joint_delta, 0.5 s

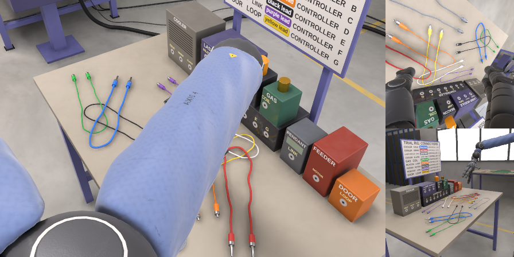R joints 10 86 -24 115 -53 11 29, 601 -490 222, 25 49 -84, -1 86 50, 152, tips 0 -92 177, 15 90 178, -15 90 178. Torso joints 858. Base. Camera 93 -925 874, 53 47 -70, 66 -75 0

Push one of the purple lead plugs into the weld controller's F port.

R612436386491488487451500 T496 B500500500
